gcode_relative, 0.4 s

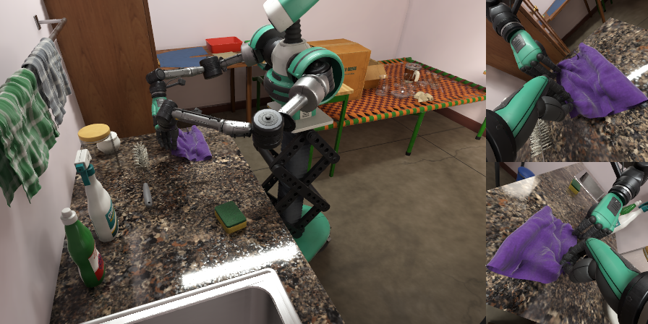R 543 -52 199, 3 1 -100, -1 100 0, 0, tips 15 50 120, 24 55 125, 4 56 125, -13 50 122, -28 52 109. L 540 79 197, 2 -1 -100, 0 100 -1, 0, tips 16 -44 122, 21 -56 126, 3 -50 124, -12 -47 122, -28 -49 109. Base. Camera 606 1126 826, -26 -78 -57, -95 32 -1

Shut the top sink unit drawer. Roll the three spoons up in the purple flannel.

T1 G91 G1 X-27.3 Y-1.6 Z25.4 A0.3 B-3.6 C0.0 S0.0
T2 G91 G1 X-26.2 Y1.6 Z25.6 A0.0 B-4.0 C0.5 S0.0
